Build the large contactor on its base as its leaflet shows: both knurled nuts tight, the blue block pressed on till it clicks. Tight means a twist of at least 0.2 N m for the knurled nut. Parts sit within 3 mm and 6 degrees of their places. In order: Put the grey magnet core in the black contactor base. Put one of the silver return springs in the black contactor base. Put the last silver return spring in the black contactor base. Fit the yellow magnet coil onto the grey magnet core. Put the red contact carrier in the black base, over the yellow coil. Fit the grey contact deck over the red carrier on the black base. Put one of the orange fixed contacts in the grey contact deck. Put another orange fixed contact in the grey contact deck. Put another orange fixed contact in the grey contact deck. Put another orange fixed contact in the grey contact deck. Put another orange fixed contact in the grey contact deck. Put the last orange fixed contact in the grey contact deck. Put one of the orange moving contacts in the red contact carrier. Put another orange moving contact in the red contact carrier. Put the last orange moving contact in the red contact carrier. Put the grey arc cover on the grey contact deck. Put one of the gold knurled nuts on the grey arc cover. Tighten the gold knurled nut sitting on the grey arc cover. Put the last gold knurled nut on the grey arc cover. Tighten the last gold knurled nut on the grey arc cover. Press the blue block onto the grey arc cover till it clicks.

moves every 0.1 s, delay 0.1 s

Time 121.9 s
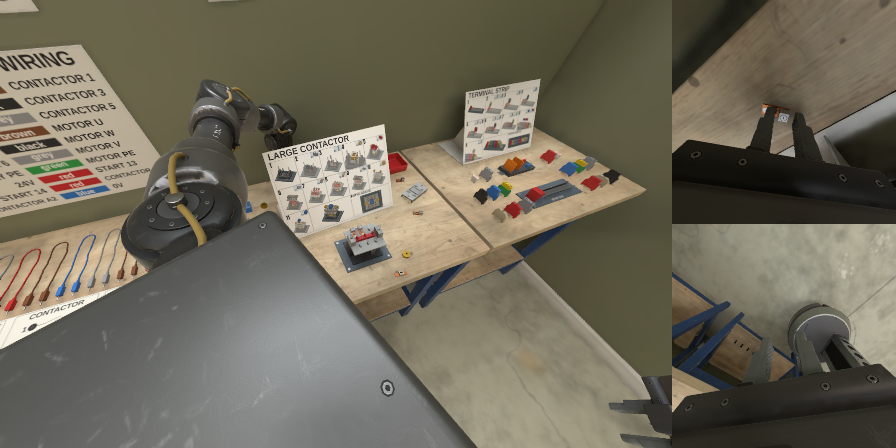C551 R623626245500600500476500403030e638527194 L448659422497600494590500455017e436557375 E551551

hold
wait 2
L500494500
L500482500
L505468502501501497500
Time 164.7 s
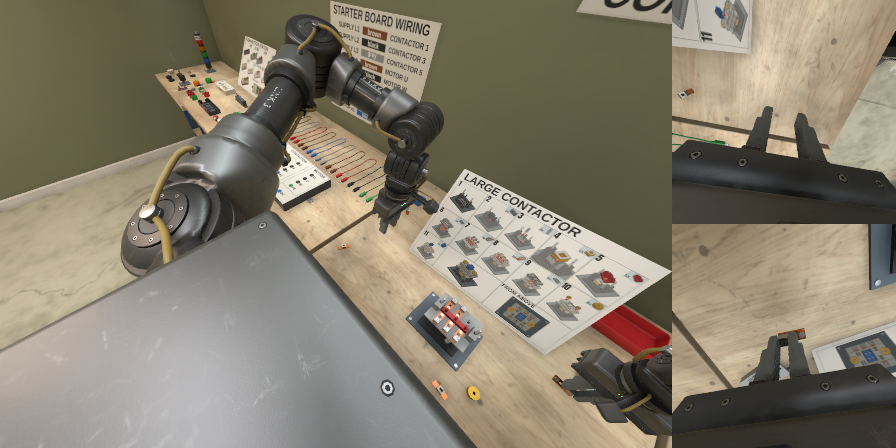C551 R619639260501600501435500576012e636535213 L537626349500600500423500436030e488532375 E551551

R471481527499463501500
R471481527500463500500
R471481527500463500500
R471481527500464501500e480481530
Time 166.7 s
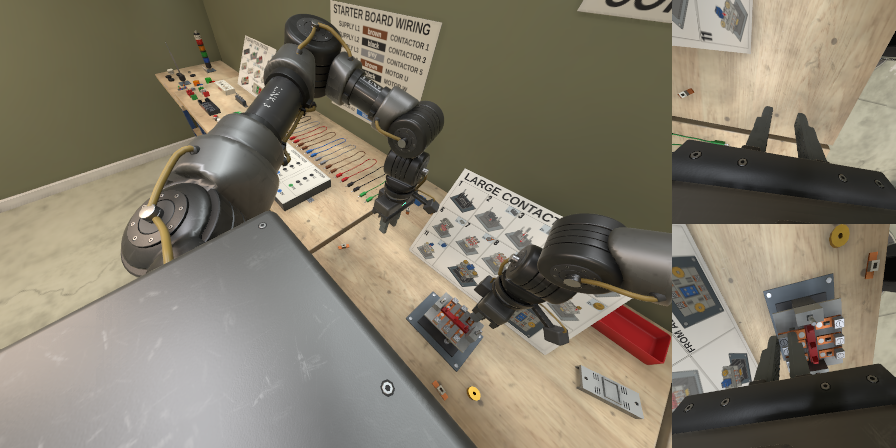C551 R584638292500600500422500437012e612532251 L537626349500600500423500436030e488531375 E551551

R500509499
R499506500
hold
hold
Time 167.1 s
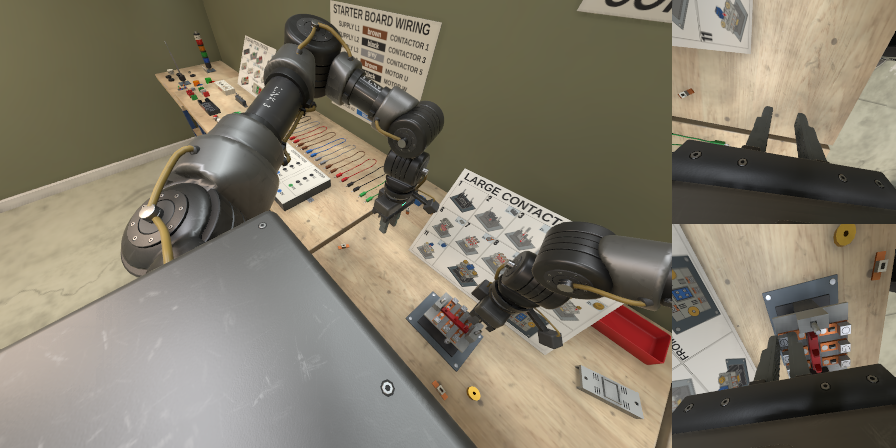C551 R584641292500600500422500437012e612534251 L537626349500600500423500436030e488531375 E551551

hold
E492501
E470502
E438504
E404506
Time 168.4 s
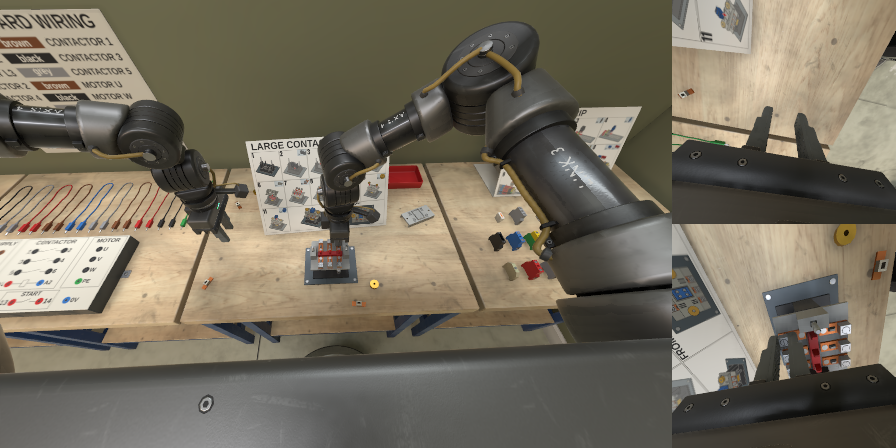C554 R497640335500600500510500400012e546533336 L423625327500600500510500401030e374530300 E495555

hold
hold
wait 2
R500500500500500500516
hold
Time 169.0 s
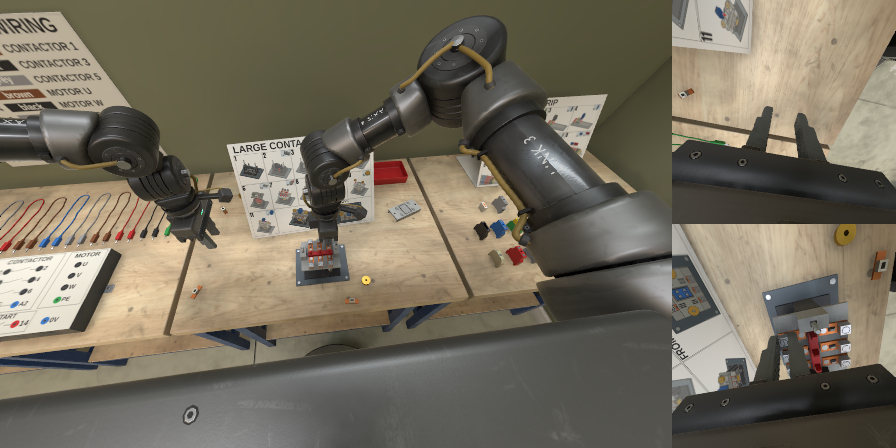C555 R494639335500600500512500401012e543533337 L420625325500600500513500401030e373530297 E493555

hold
hold
hold
R500489500
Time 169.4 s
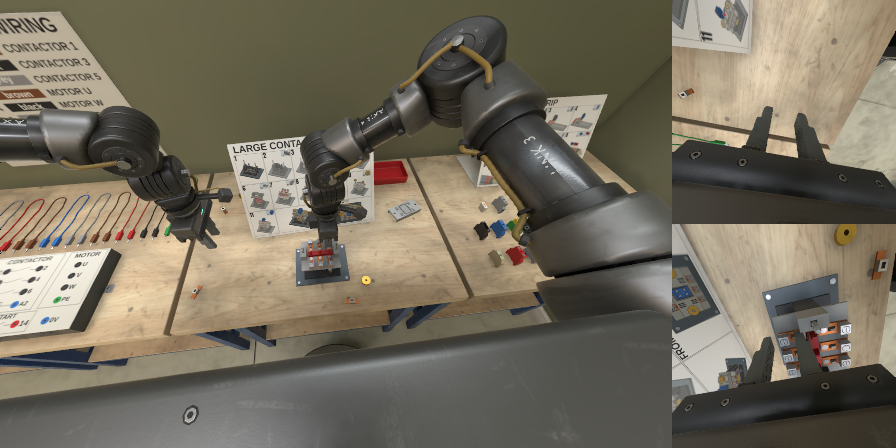C555 R494640335500600500512500401028e543533337 L420625325500600500513500401030e373530297 E493555

R501474500500499500500
R503463495500494500500
R505462488500488500500
R508473479500479500500
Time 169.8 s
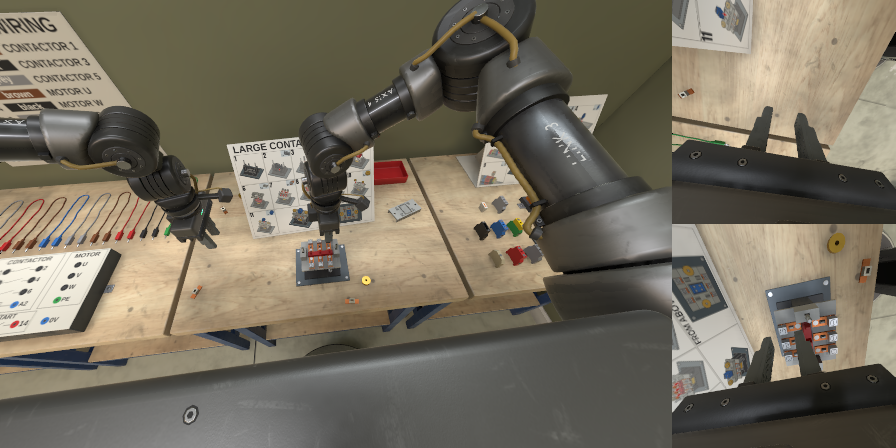C555 R495629334500600501518501402028e545526336 L420625325500600500513500401030e373530297 E493555

R512488473500471500500
R514503469500466500500
R514513468499465499500
R515519467499465499500e493507501
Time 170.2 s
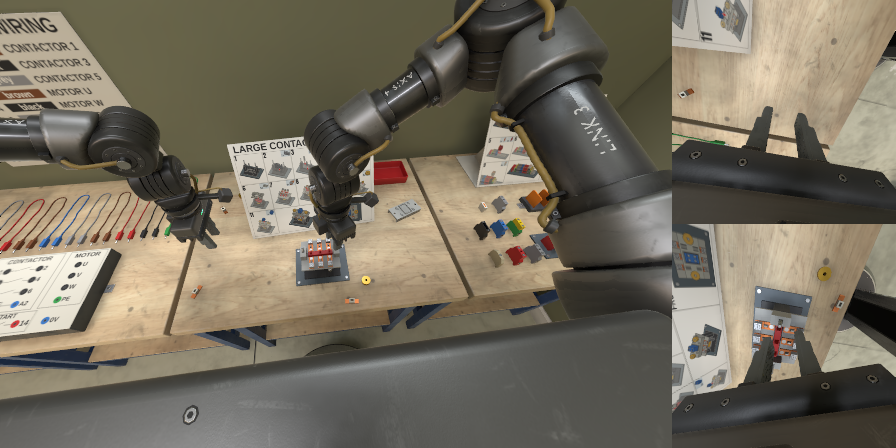C555 R499625323499600501556501417028e548518335 L420625325500600500513500401030e373530297 E493555

R515522466499465500500e490511501
R514524466500464500500
R514525466500464500500
R514529467500465500500
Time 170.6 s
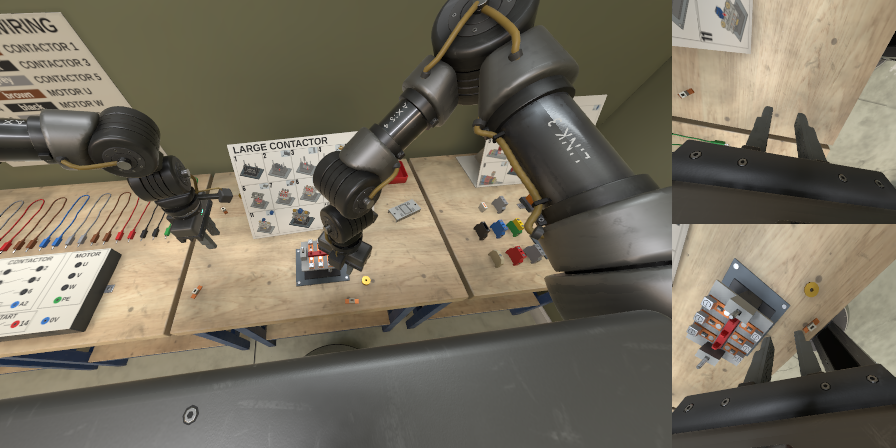C555 R506635309500600500590500456028e544523335 L420625325500600500513500401030e373530297 E493555

R514533468500466499500
R511533475500473499500
R507529484499483500500e498540504
R503518493500493500500e505532504
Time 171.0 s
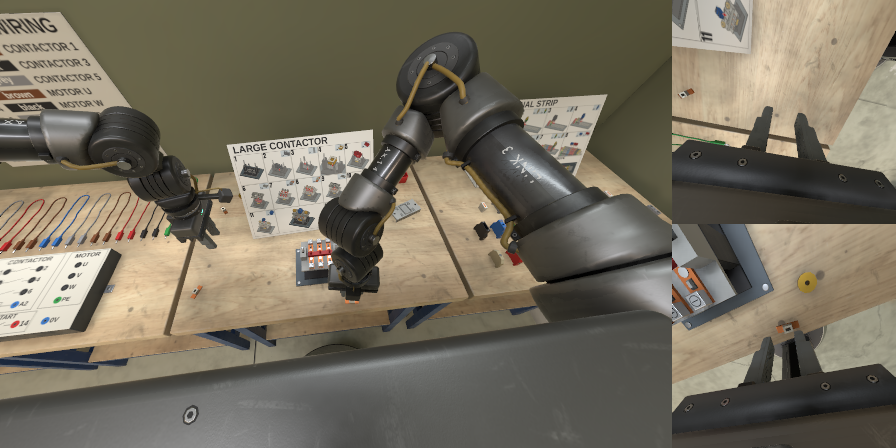C555 R511649297500600500600500499028e538540337 L420625325500600500513500401030e373530297 E493555

R502507498500498500500e504515502
R501501500
hold
hold
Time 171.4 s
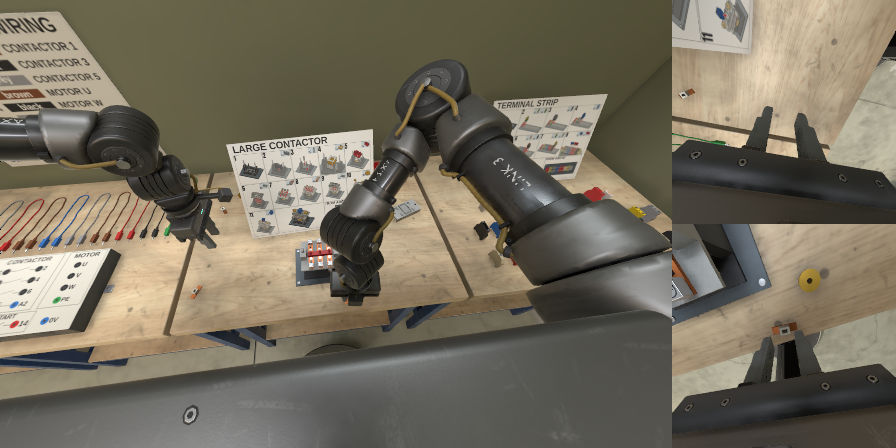C555 R511651297500600500600500501028e539544337 L420625325500600500513500401030e373530297 E493555

hold
R501509501
R502518501
R502520501
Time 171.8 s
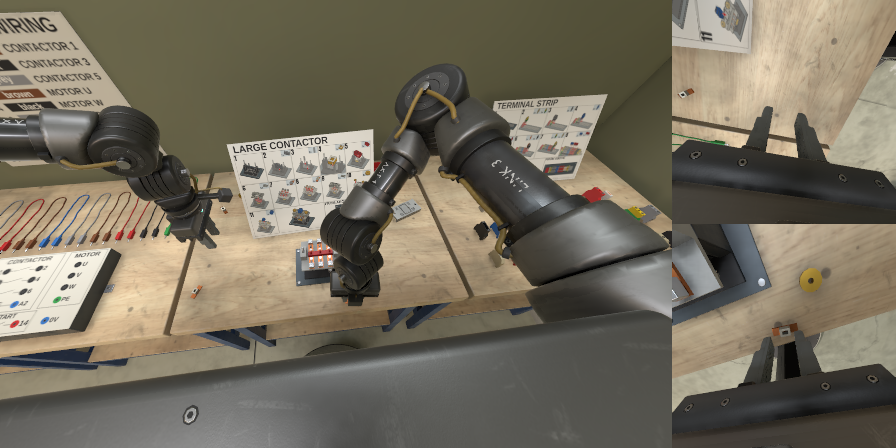C555 R511654297500600500600500501028e539548337 L420625325500600500513500401030e373530297 E493555

R501515501
R500508500
hold
hold
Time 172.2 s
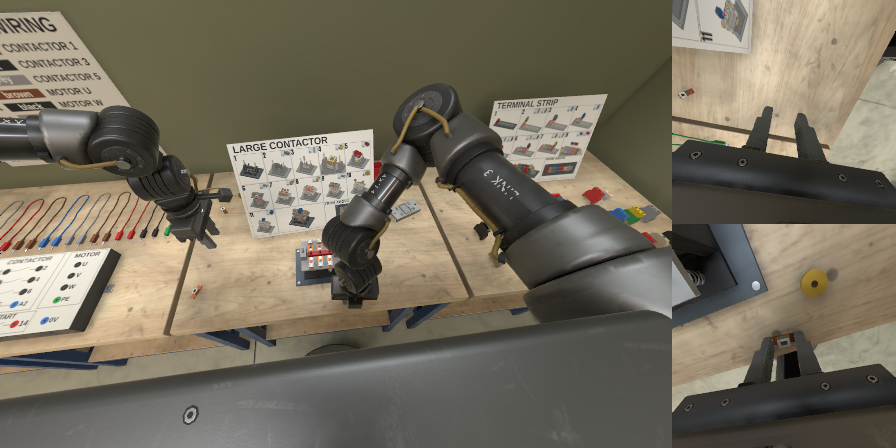C555 R512658297500600500600500501028e540552337 L420625325500600500513500401030e373530297 E493555

R500500500501500500482
hold
R500500500500500500500
hold
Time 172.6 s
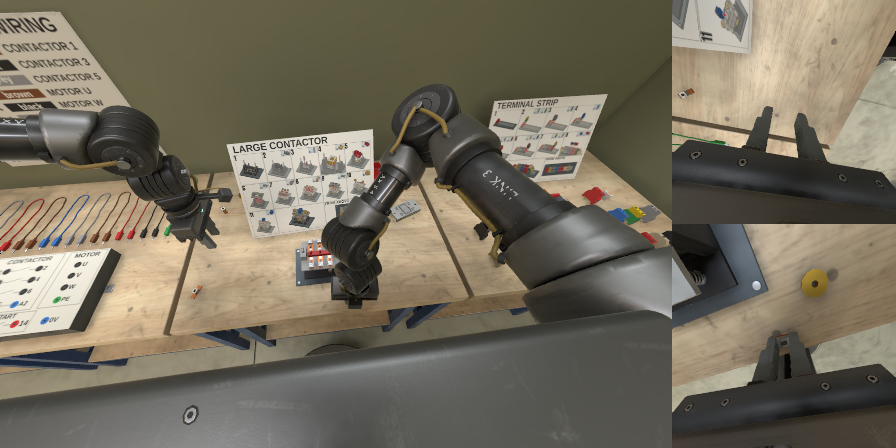C555 R512658297500600501600500501015e539552337 L420625325500600500513500401030e373530297 E493555

R500498500500501500500
R498488504500506500500
R495477509500513500500
R491468515500522500500
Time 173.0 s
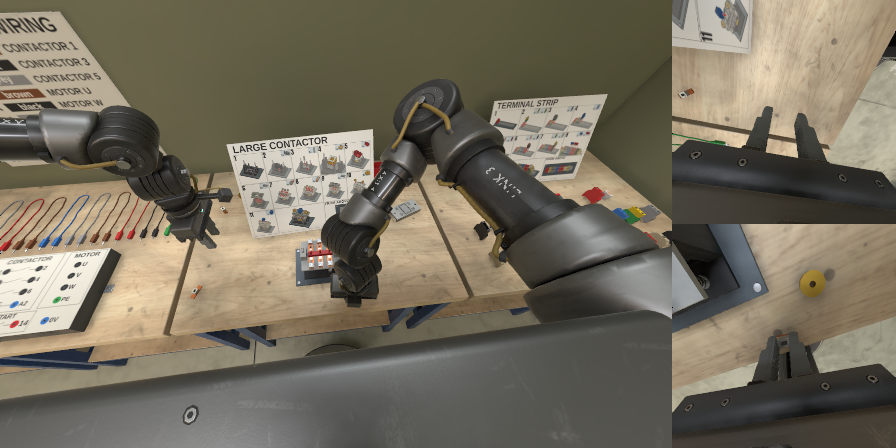C555 R511654299500600500600500492014e540547338 L420625325500600500513500401030e373530297 E493555

R489465520500528500500
R487465523500532500500e509463499
R487467523500533500500e509466498
R487469523500533500500e510470498
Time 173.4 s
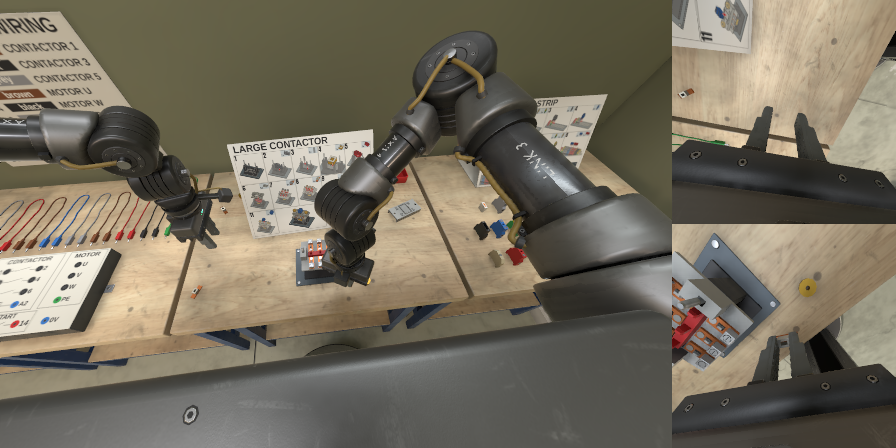C555 R506641306500600500590500456014e543536338 L420625325500600500513500401030e373530297 E493555

R488470523500533500500e510474497
R488472523500534500500
R487474523500534500500
R487480522500533500500
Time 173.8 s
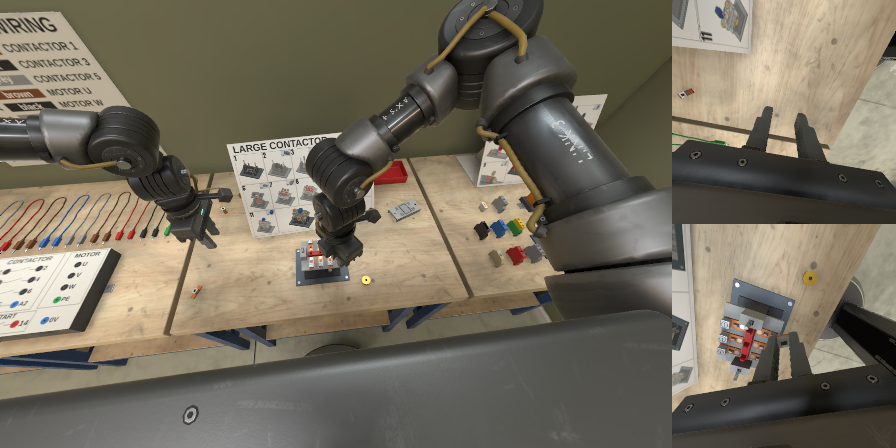C555 R500628317500600500554500416014e547524336 L420625325500600500513500401030e373530297 E493555

R488488522500531500500
R489501519500527500500
R492513515501521500500
R495521509501513500500
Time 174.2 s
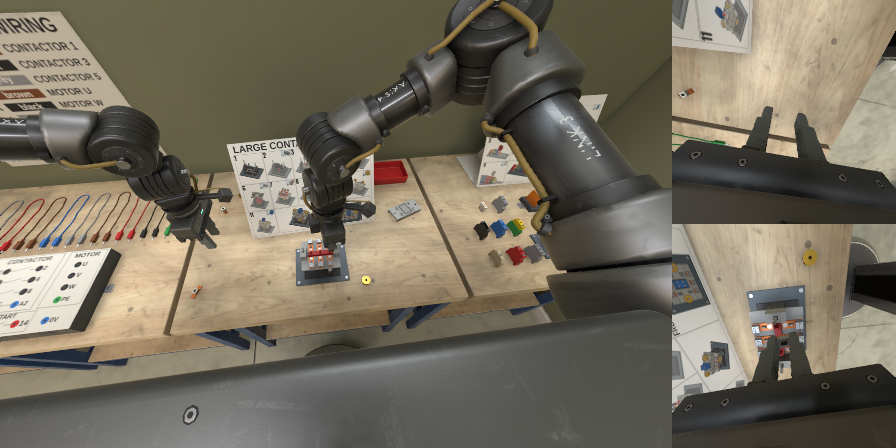C555 R496627325500600499518499402014e546525336 L420625325500600500513500401030e373530297 E493555

R498522504501506500500
R500515500
hold
hold
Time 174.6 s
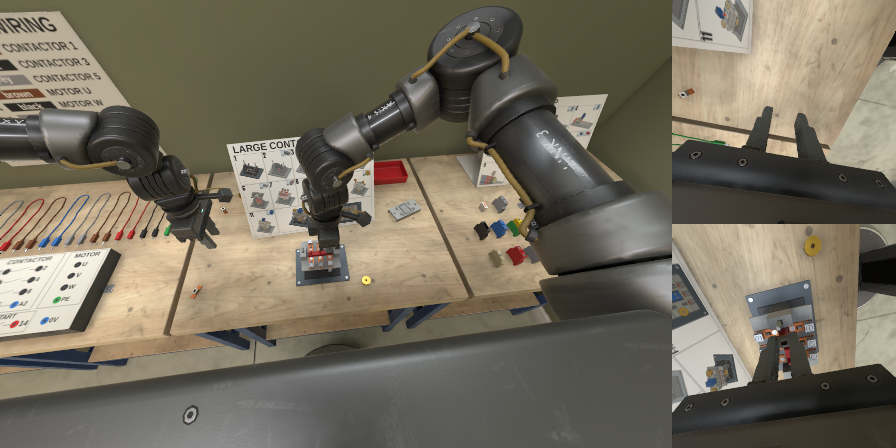C555 R495633326500600500513500401014e545530337 L420625325500600500513500401030e373530297 E493555

R500500500
hold
hold
R501502501499500501500
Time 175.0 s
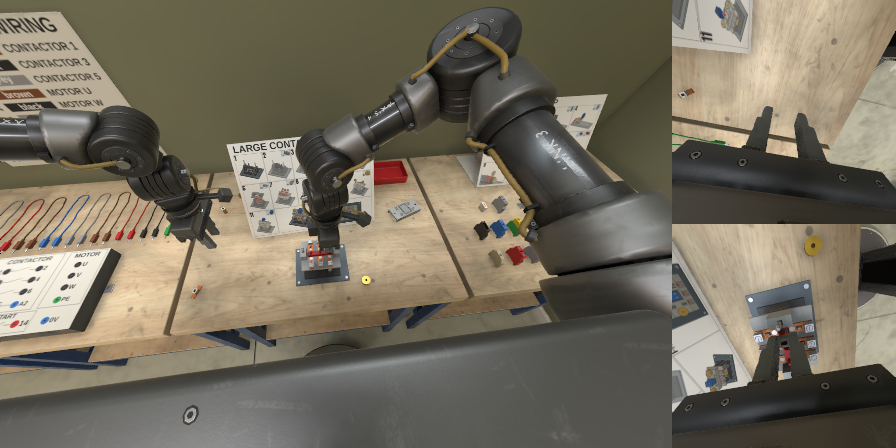C555 R495633326500600500513500401014e545531337 L420625325500600500513500401030e373530297 E493555

R502504501
R502507500
R501509500
R500511500
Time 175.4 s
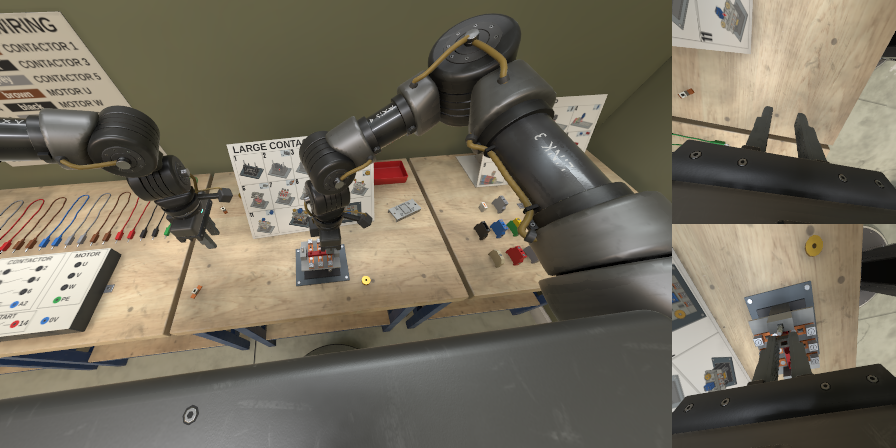C555 R496636326500600499513499401014e546533338 L420625325500600500513500401030e373530297 E493555

R499509500
R499505499
hold
hold
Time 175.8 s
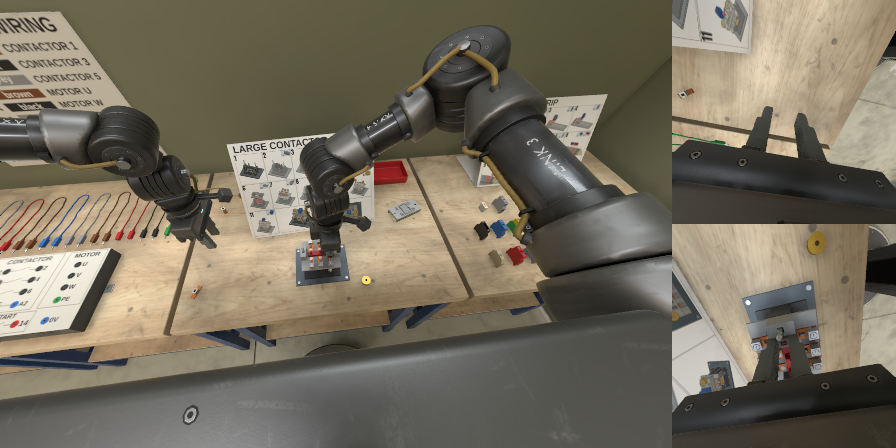C555 R495638326500600500513500401014e545535338 L420625325500600500513500401030e373530297 E493555

R500500500500500500510 L497493509500498499497
R500498500500500500506 L492487519500494499497
R500488500e500487498 L485485532501489498500
R501475500 L481487542501486497500
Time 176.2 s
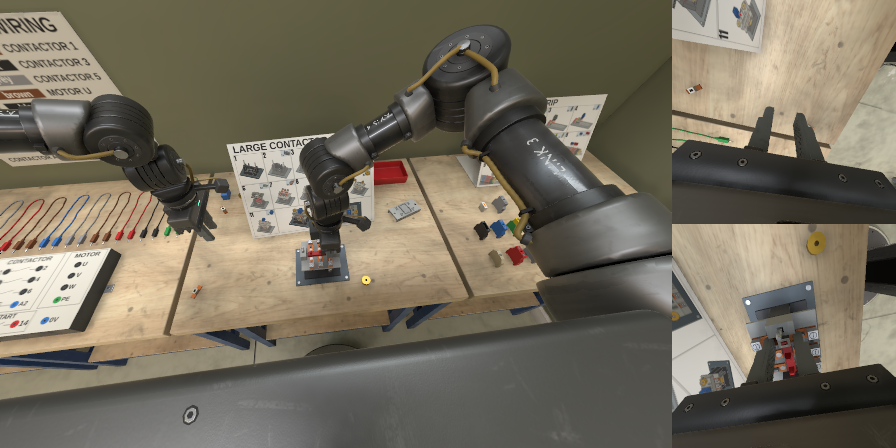C555 R495638326500600500513500401021e545535338 L418621330501600500518500402027e373529297 E493555

R507463502 L479488548501485496500
R515460504 L479490548502485496500
R529465508 L479491549502484497500
R541475511 L480493549502484497500
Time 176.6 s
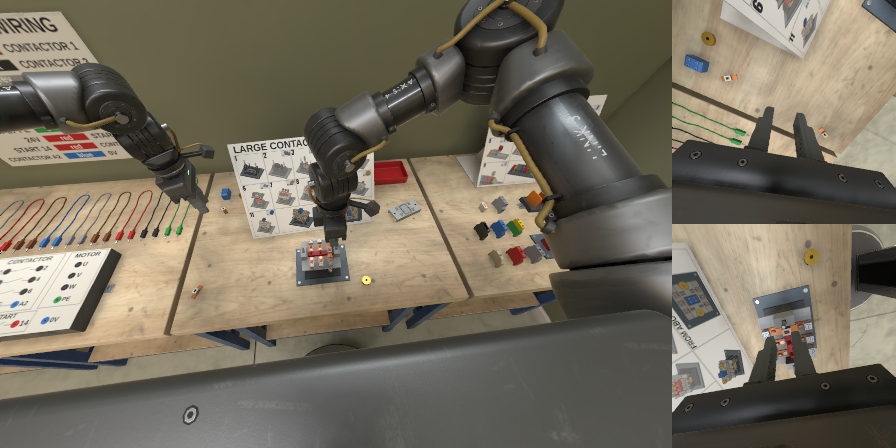C554 R502622328500600500513500401020e554521336 L408616352507600503542500409027e376529299 E493555

R549486514 L479498549502484497500
R552494515e549492496 L479505549503484497500
R552501514 L481516544503486498500
R551504514 L483528537502488498500
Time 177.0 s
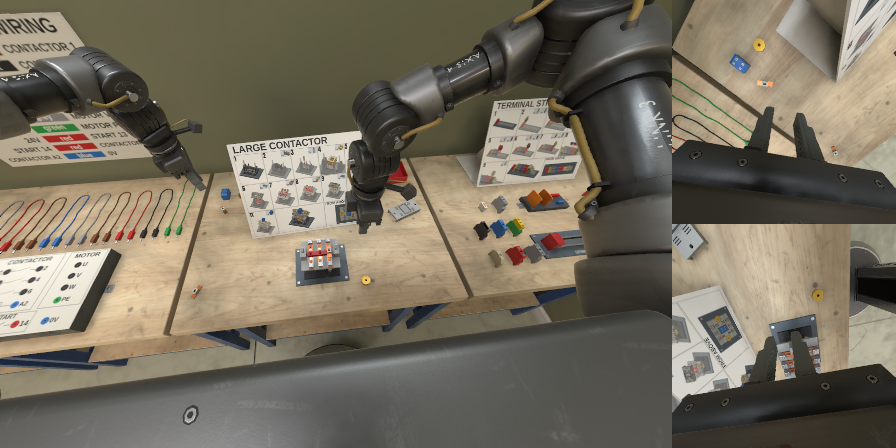C555 R522618334499600500513500401020e575517335 L399618372511599508561499421027e384534307 E493555

R550506514 L490540523502492499500
R550507514500500499500 L495549512
R550508513e541506489 L498553504
R547510512e538506488 L499551500
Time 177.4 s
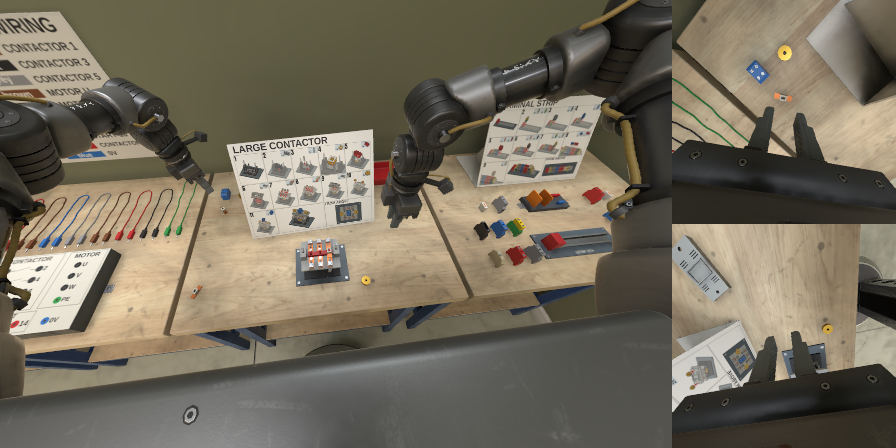C555 R543621340500600499513500401020e594520332 L396636378511599510567500425027e391547312 E493555

R537511510e530508490 L501543499
R525510507e522512494 L500531499
R512506503e511511498 L500515500
R504502501e505504499 L500505500
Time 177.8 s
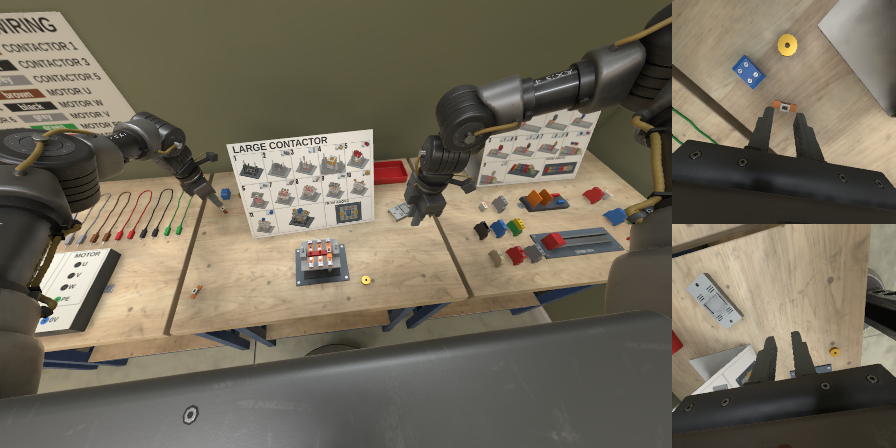C555 R554625343500600499513499401020e604524329 L396650378511599510566500425027e393557313 E493555

hold
hold
hold
L500500500
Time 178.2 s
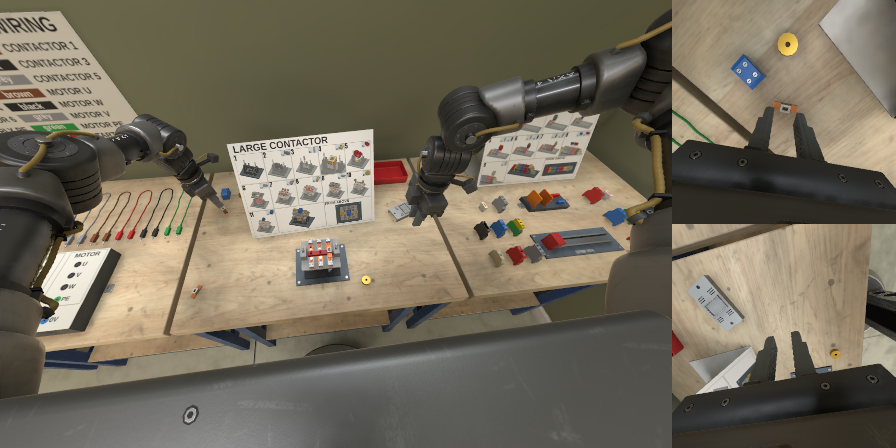C555 R554625343500600500513500401020e605524329 L396650378511599510566500425027e393557313 E493555

L500502500
L501510499500499500500
L503518499
L502520499
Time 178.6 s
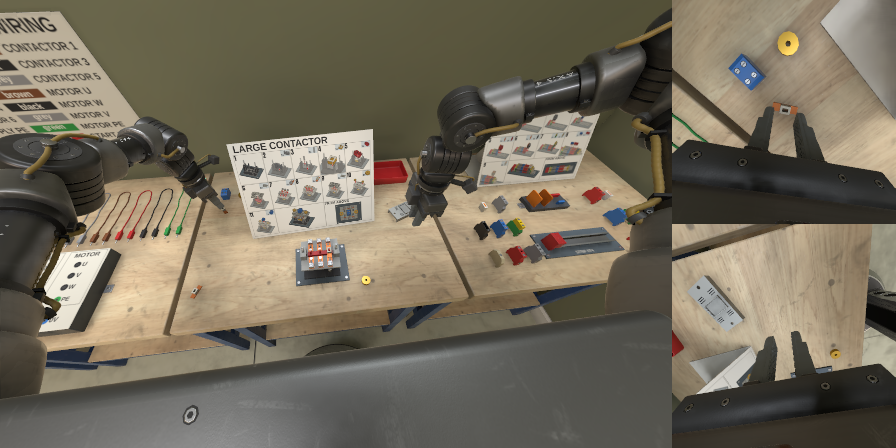C555 R554625343500600500513500401020e605524329 L396653378511599510567500426027e394559313 E493555

L501516500
L500509500
hold
L500500500
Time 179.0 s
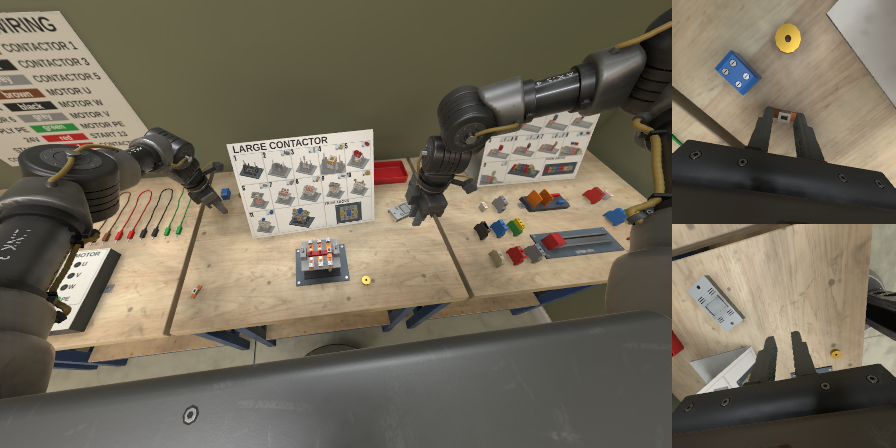C555 R554625343500600500513500401020e605524329 L396658378511599510567500426027e396562313 E493555

R500500499
hold
hold
L500500500500500500483
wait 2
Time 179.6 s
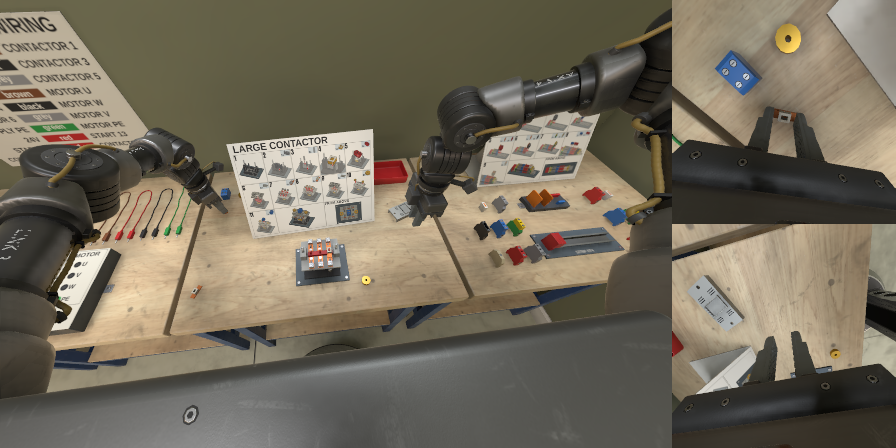C555 R554625343500600500513500401020e605524329 L396658378511599510567500426027e396563314 E493555

hold
hold
hold
L500497500
L500486500
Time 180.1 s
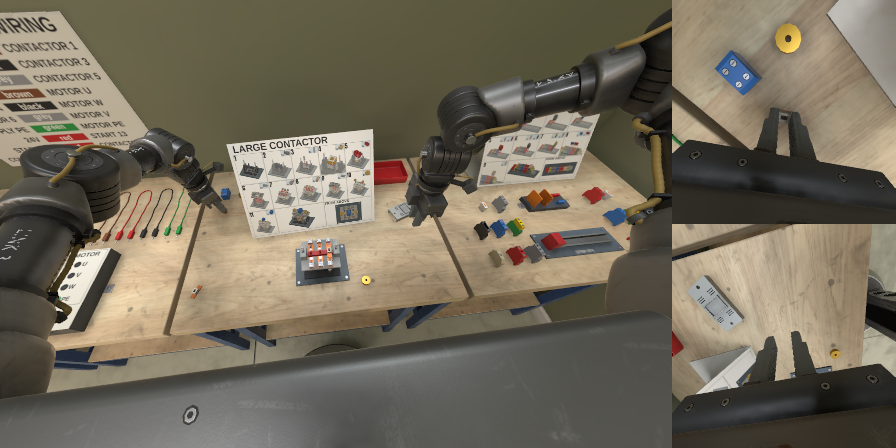C555 R554625343500600500513500401020e605524329 L397658378511599510567500426014e396563314 E493555

L500472500
L500457500
L500448499
L501443499
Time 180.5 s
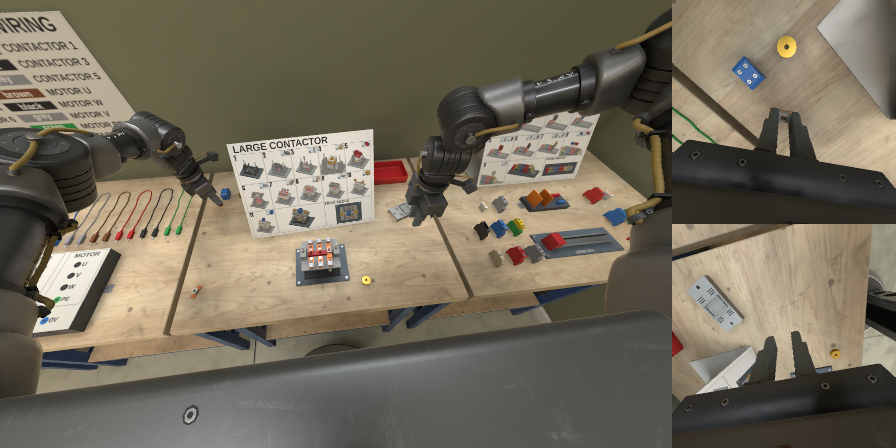C555 R554625343500600500513500401020e605524329 L397645378511599510567501426014e392555313 E493555

L501445499
L505451497
L511461492499502500500
L524473484500505500500
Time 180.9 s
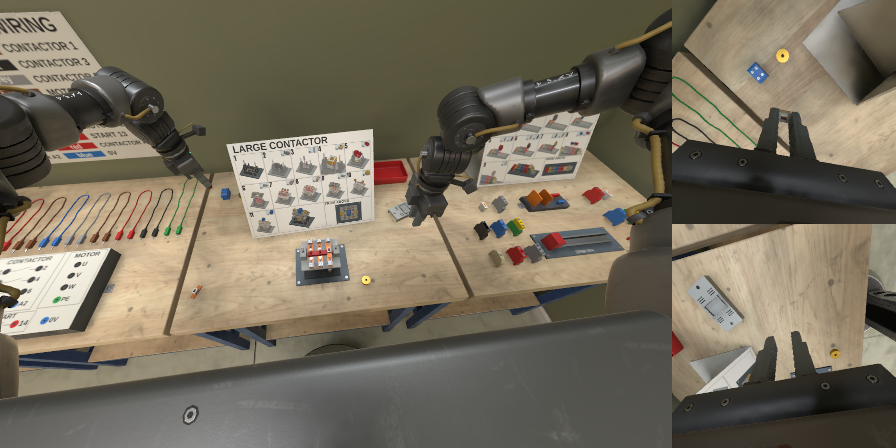C555 R554625343500600500513500401020e605524329 L398624377511599510567501426014e388540310 E493555

L537485476500508499500
L545494471500509499500
L548499469499510500500
L548501469499510500500
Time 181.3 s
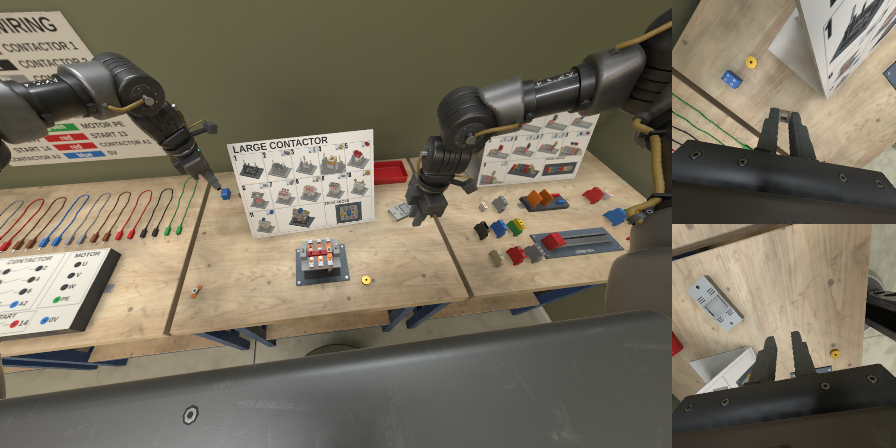C555 R554625343500600500513500401020e605524329 L413618368512599509558501419014e383534306 E493555

L548501469499510500500e502497501
L548501469500510499500e507497504
L549501469500510499500e510497506
L548501468499510499500
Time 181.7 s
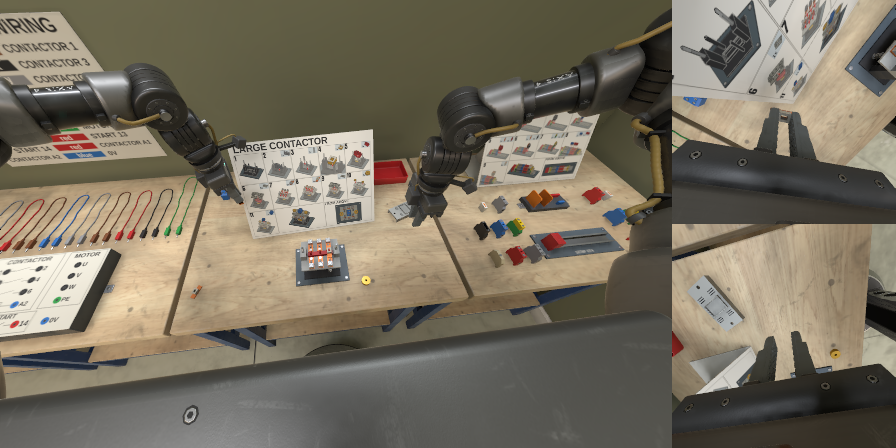C555 R554625343500600500513500401020e605524329 L433619355513599507546501411014e384533306 E493555

L548501469499510500500
L548501469500510500500
L549501469500510500500
L548501469500510500500
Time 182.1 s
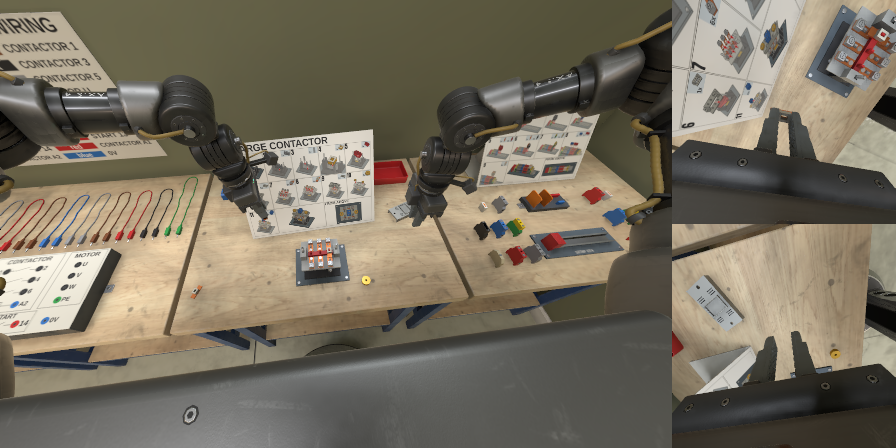C555 R554625343500600500513500401020e604524329 L456619341514599505531501405014e394533312 E493555

L548501468499510500500
L548502469499510499500
L546506471500510499500e538503513
L536516477500508500500e533508511
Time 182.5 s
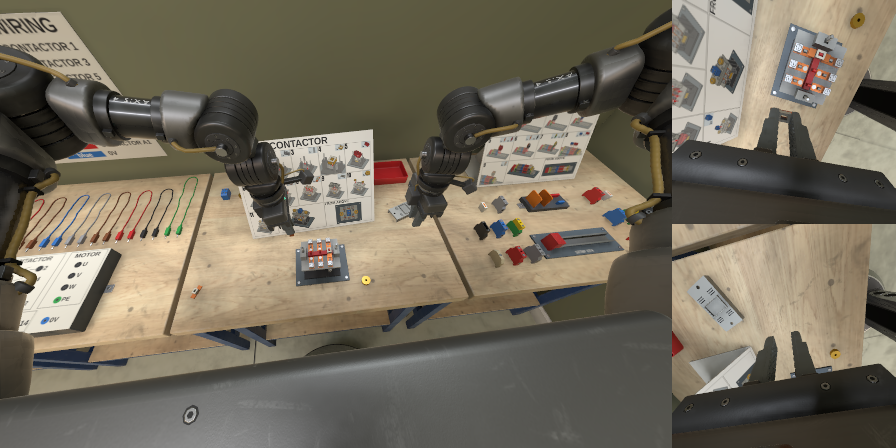C555 R554625343500600500513500401020e604524329 L475620328515599503517500402014e408533318 E493555

L524525484500505500500
L511529491
L503526497
L499516500
